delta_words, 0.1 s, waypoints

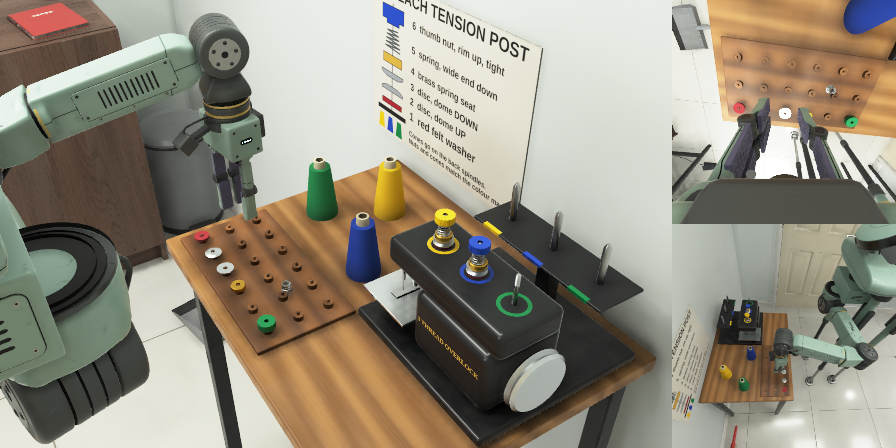R -164 597 874, 0 100 -1, 60 -1 -80, 36. Base. Camera 715, -2 59 80, 100 3 0

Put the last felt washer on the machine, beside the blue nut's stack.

R left 68 down 50 away 44 tipaway 1 ccw 10 B500500500
